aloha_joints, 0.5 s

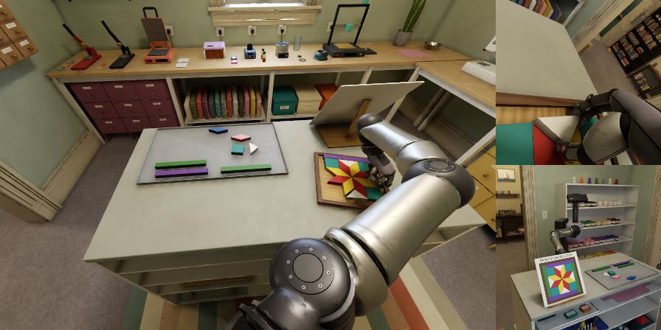R joints 68 116 87 65 85 103 -34, 30 -659 39, -1 -4 -100, -95 30 0, 32, tips 13 16 104, 20 64 105, 5 59 104, -9 36 47. Torso joints 784. Base. Head -50 47. Camera 100 -65 556, 44 -52 -73, -77 -64 0
[1.193, 2.018, 1.516, 1.142, 1.492, 1.798, -0.598, 0.40, 0.013, 0.016, 0.104, 0.020, 0.064, 0.105, 0.005, 0.059, 0.104, -0.009, 0.036, 0.047, 0.784, 0.000, 0.000, 0.000, -0.874, 0.820]

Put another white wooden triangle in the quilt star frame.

[1.193, 2.019, 1.519, 1.151, 1.492, 1.801, -0.591, 0.48, 0.012, 0.013, 0.104, 0.020, 0.068, 0.105, 0.005, 0.063, 0.104, -0.009, 0.036, 0.047, 0.784, 0.000, 0.000, 0.000, -0.874, 0.820]
